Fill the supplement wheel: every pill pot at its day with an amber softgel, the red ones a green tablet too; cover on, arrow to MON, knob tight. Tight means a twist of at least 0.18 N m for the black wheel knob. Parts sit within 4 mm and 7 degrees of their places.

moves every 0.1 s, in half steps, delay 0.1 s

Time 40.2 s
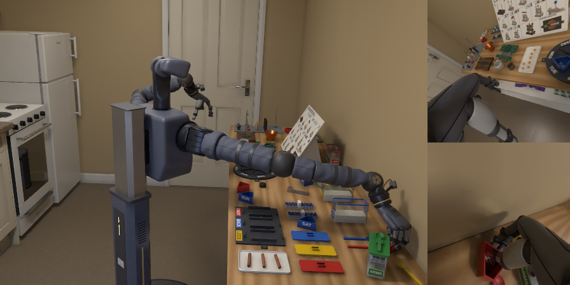C517 R660678550503600496557495418000t515538624i524553625m506552625r490540566l478539559e564620581 L489622763500600500428500431096t515512623i523394624m506394625r490460566l479461560e404604782

Rt502514495i499495498m499494497r500500497l501501497
Rt501513495m499493496r500500497l501501497
Ri499493497
Rr500500497l500500498
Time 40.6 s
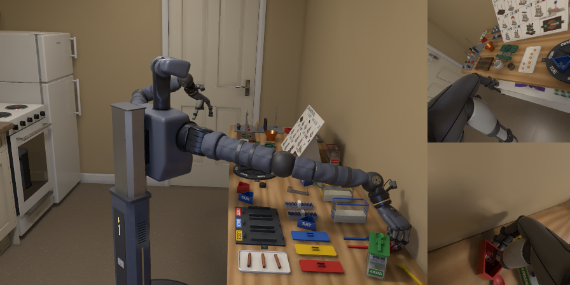C517 R660678550503600496557495418000t515540624i524554625m506552625r490540561l479540555e564620581 L489622763500600500428500431096t515512623i523394624m506394625r490460566l479461560e404604782

R500496500m500493497r500501497l500500498
R500474500500498500500
R496448501500494500500i498495498r500501497l500501498
R486418509500486500500
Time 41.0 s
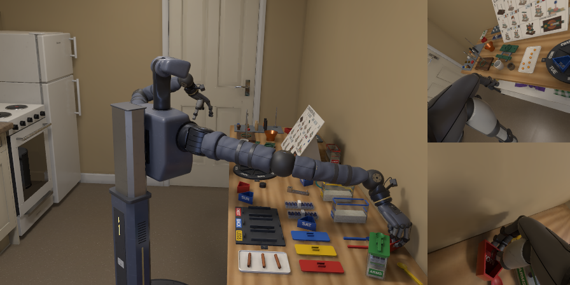C517 R660675550503600496557495418000t515539624i524553625m506552625r490541558l479540553e564619580 L489622763500600500428500431096t515512623i523394624m506394625r490460566l479461560e404604782

R475402520499472498500
R457426533499460498500r499501499l500501499
R442464545500450500500
R435486554500442500500
